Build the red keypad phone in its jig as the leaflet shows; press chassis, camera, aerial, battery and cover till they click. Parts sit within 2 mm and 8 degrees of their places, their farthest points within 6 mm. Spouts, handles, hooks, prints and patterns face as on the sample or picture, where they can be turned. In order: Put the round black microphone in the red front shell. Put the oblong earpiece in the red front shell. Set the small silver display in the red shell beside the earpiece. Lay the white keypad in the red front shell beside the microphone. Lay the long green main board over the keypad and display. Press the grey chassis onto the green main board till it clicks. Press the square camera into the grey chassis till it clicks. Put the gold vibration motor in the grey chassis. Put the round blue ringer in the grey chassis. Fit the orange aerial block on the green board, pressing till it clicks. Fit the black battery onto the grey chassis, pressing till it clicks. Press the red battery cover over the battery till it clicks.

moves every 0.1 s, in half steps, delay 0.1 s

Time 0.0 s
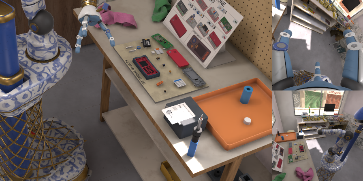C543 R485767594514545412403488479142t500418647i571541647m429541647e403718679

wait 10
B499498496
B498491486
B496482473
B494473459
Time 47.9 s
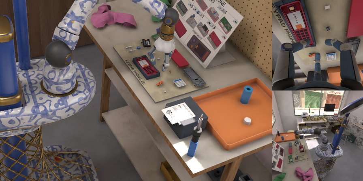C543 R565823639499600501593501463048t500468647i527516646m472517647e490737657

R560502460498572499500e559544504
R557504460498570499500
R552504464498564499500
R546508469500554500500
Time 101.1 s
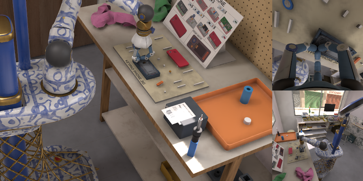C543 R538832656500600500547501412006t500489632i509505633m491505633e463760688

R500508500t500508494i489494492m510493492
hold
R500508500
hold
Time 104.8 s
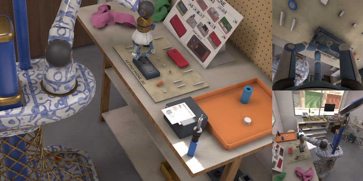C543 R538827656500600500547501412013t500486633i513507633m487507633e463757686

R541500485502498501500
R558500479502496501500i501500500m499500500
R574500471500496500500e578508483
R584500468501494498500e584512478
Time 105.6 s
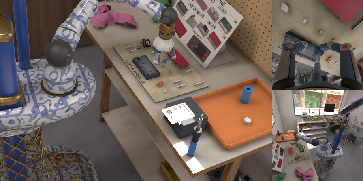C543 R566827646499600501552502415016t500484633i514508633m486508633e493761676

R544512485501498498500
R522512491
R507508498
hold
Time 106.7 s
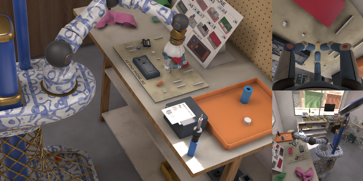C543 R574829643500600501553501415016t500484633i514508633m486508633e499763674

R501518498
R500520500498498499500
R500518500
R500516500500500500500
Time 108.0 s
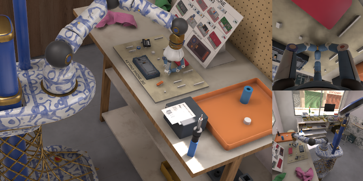C543 R574835642500600501554501416005t500490633i509505633m491505633e499765674

Rt500502498i497498497m503498497
Rt500503497i496497496m504497496
Rt500503498m504498497
hold
Ri496498497
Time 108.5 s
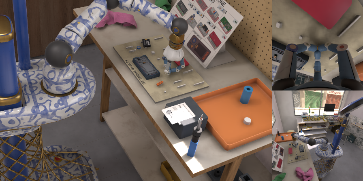C543 R574835642500600501554501416004t500489633i509505633m492505633e499765674

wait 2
R500490500
R496478502500498500500
R478470506500486500500
R455470514500470500500
R431478519500456500500
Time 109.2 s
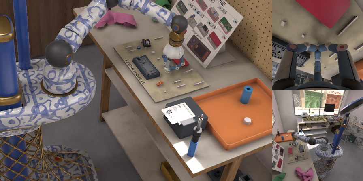C543 R571830643500600501559501419004t500489633i509505633m492505633e494760675

R418490523500446500500e421468526
R411498526500440500500
R410500527499440502500
R418500523499446502500
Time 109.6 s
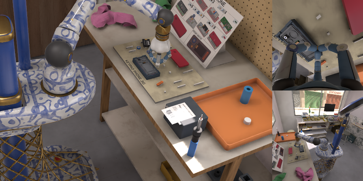C543 R554829649501600502585500448004t500489633i509505633m492505633e477753680

R427500521499452502500
R446500515499466502500
R468500509499478502500
R486500505
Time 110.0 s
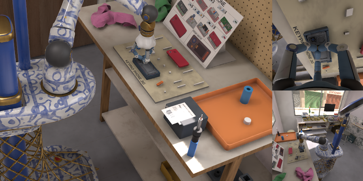C543 R541829653500600501597500476004t500489633i509505633m492505633e465748679

R496500502
hold
hold
hold
hold
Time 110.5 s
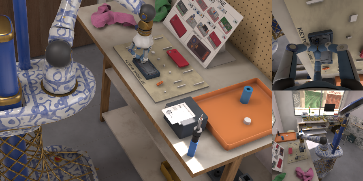C543 R540829653500600501598500478004t500489633i509505633m492505633e465748679

hold
R500502500
R500504500
R498506499
R498508499
R500508500
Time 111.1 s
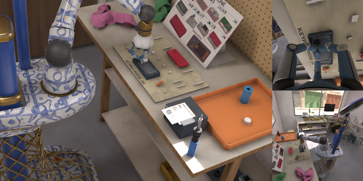C543 R539830653500600501598500478004t500489633i509505633m492505633e465748680

R500510500
R500510500
R500508500
R500504500
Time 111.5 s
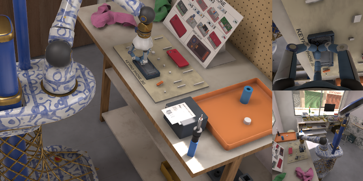C543 R539832653500600501598500478004t500489633i509505633m492505633e465749680

hold
hold
Rt500501499i498498499m502498499
Rt500500499i499500500m501500500
Rt500499500i501501500m499501500
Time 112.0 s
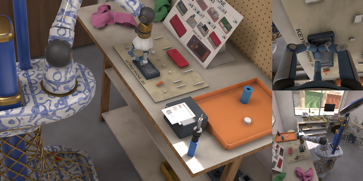C543 R539832653500600501598500478005t500489633i509505633m491505633e465749680

Rt500498500i502501500m498501500
Rt500497500i503502500m497502500
Rt500497500i504502500m496502500
hold
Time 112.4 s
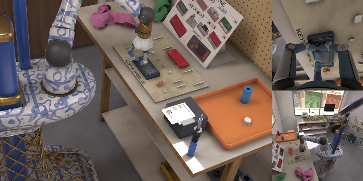C543 R539832653500600501598500478010t500486633i511507633m489507633e465749680

Ri502501500
R501496498
R501490498
R500484500
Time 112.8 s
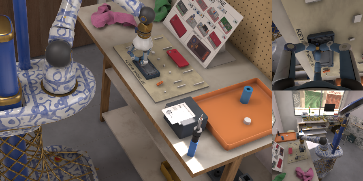C543 R540831653500600501598500478014t500486633i513508633m487508633e465748680

R498480499
R498480499e496498499
R500482500e497500500
R500488500
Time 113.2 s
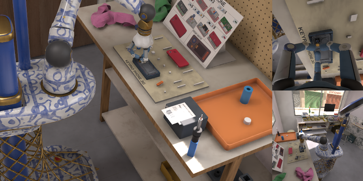C543 R539827653500600501598500478014t500486633i513508633m487508633e464747679

R500494500
hold
hold
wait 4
R499500512500492500500t500496500i503502500m497502500
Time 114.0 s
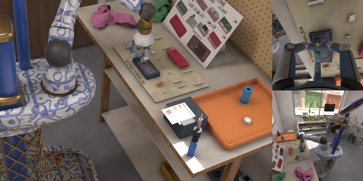C543 R539827653500600501598500478014t500486633i513508633m487508633e464747679

R500500527500484500500
R497500550500472500500
R496500572500460500500
R495500591500450500500
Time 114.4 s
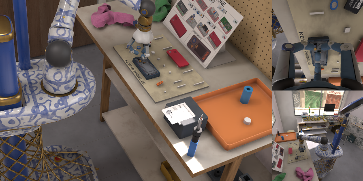C543 R539827663500600500600500497021t500482633i516509633m484509633e461747680

R495502601502446501500e482506507
R495508596502450501500e488510509
R495516581503458500500e493512510
R496520549503472500500
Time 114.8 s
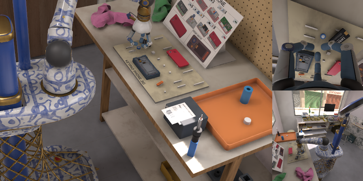C543 R538828682499600500595501532021t500482633i516509633m484510633e459749681

R499522522
R501514506500496500500
hold
hold
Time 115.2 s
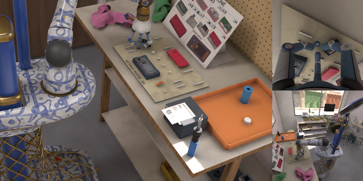C543 R538831685499600500592500538021t500482633i516509633m484510633e459750682

hold
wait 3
R500502500
R500508500
R501512498
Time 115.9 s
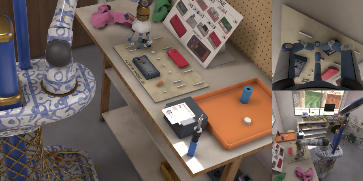C543 R538832685499600501592500538021t500482633i516509633m484510633e459751683

R501512498
R501510498
R498510499
R498512499
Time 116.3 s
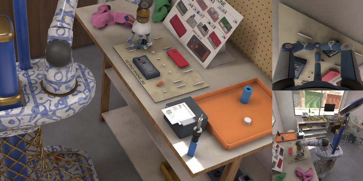C543 R538834685499600501592500538021t500482633i516509633m484510633e459751683

R500512500
R500512500
R500508500
hold
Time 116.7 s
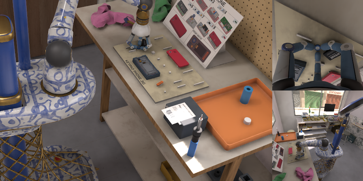C543 R538837685499600501592500538021t500482633i516509633m484510633e460752684

hold
R500500500t500501500i499499500m501499500
Rt500506500i495497500m505497500
hold
Rt500505500i495497500m505497500
Rt500499500i499499499m501499499
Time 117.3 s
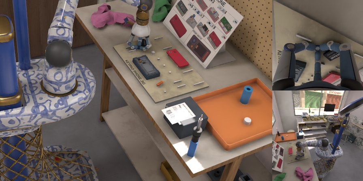C543 R538837685499600501592500538013t500486633i513507633m488507634e460752684

Rt500502498i496498497m504498497
Rt500503497m504497496
Ri496498497
hold
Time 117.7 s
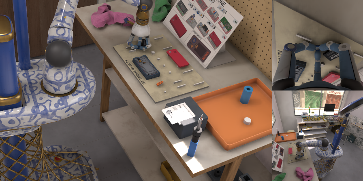C543 R538837685499600501592500538013t500486633i512507633m488507633e460752684

Rt500503498
hold
hold
R500494500
R500486500
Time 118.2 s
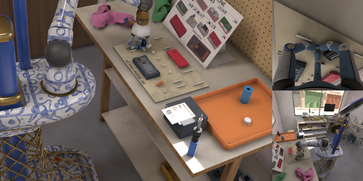C543 R538837685499600501592500538013t500486633i512507633m488507633e460752684

R501472496500504500500
R502456487500510500500
R508460466500526500500
R513476440500548500500
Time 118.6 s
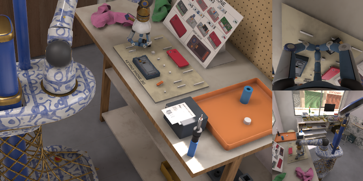C543 R539829682500600501595500530013t500486633i512507633m488507633e459749682

R516490422500564500500
R517496418500568500500
R517500423499564502500
R516502432499556502500e528516506
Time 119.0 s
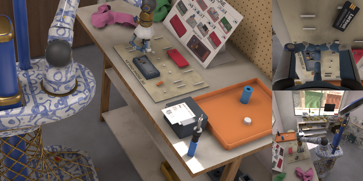C543 R542828666499600501599501484013t500486633i512507633m488507633e464750681

R511502448497542500500
R506500465498528499500
R503500482500514500500
hold
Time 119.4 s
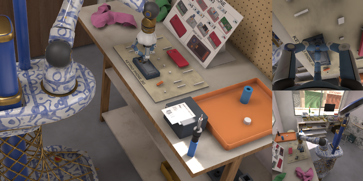C543 R543829658499600501592501462013t500486633i512507633m488507633e467751682

R501500498
hold
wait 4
R500502500i497497498m503497498
R500506500
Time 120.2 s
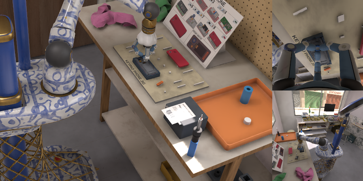C543 R543829657499600501592501462013t500486633i512507633m488507633e467752682

R500508500
R500510500
R500510500
R500508500
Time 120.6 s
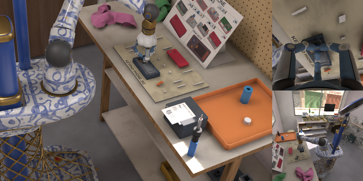C543 R543831657499600501592501462013t500485633i512507633m488507633e468752682

R500506500
R500506500
R500504500
hold
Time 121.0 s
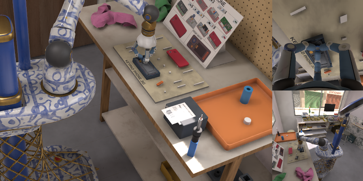C543 R543832657499600501592501462013t500485633i512507633m488507633e468753682

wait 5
Rt500502498i498498498m502498499
Rt500501500i499499500m501499500
Rt500499500i501500500m499500500
Rt500498500i501501500m498501500
Rt500497500i502502500
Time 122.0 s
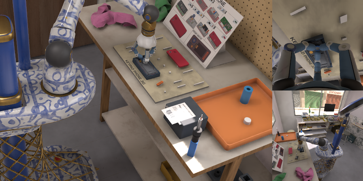C543 R543832658499600501592501462015t500484633i513507633m487507633e468753682

Rt500496500i504503500m496503500
hold
hold
R500498500i501500500m498501500
R500492500
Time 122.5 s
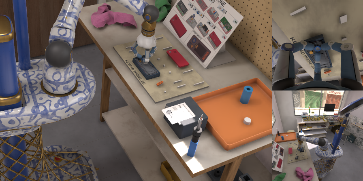C543 R543832658499600501592501462022t500481633i517510633m484509632e468753682

R501486498
R500482500
R500480500
R498482499t500501500m501500500
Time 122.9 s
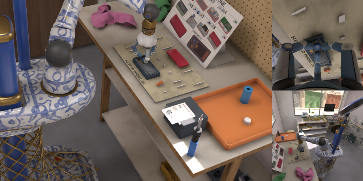C543 R543829658499600501592501462023t500481633i517509633m483510633e467751682

R500484500
R500490500
hold
hold
